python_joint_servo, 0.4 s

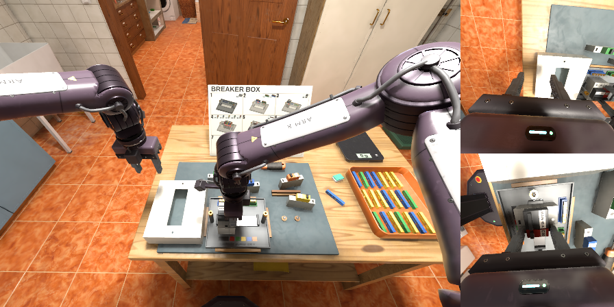R joints 108 7 -123 105 -57 9 -85, 400 -4 84, 0 -1 -100, 100 0 0, 54. L joints 121 44 -130 100 -69 18 -40, 501 261 173, 0 0 -100, -2 -100 0, 54. Torso joints 750. Base. Camera 136 3 650, 67 1 -74, 1 -100 0
right.servo_j([1.877, 0.123, -2.146, 1.826, -0.989, 0.165, -1.477])
right.gripper.move(0.054)
left.servo_j([2.104, 0.771, -2.265, 1.740, -1.203, 0.316, -0.691])
left.gripper.move(0.054)
torso.move(0.750)
base.move(0.000, 0.000, 0.000)

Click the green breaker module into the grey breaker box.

right.servo_j([1.898, 0.136, -2.133, 1.842, -1.001, 0.180, -1.475])
left.servo_j([2.086, 0.733, -2.250, 1.729, -1.202, 0.316, -0.662])
left.gripper.move(0.060)
